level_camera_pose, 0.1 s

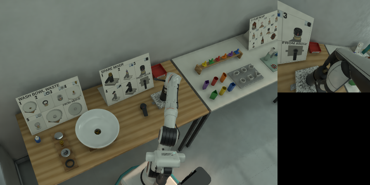R 381 1589 1190, 0 100 0, 28 0 96, 31, tips 22 30 176, 22 103 178, 9 62 103, -14 57 92, -30 56 83. Base. Camera 1752, 9 81 58, 99 -11 0
R595897547500600500528500596031t500500500i500500500m500500500r500500500l500500500 B500500500

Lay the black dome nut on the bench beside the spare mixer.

R595897548500600500528500596015t502535491i504466490m500500495r500500496l501501496
